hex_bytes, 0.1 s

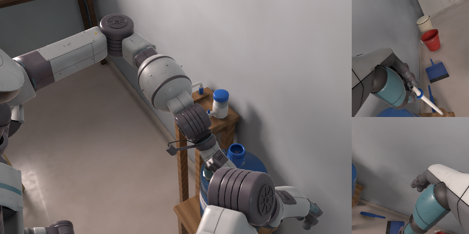R 184 676 371, 0 100 0, 93 0 36, 119, tips 21 -14 152, 30 130 154, 6 130 155. L 100 872 595, 4 100 -5, -75 6 65, 5, tips 21 -44 153, 34 -71 155, 9 -67 153. Camera 1664, -3 67 74, 100 4 0

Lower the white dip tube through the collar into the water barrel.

8008008008008008000008008008008008008008008008008027EF6E8800800800FFF800800800800800800800800800
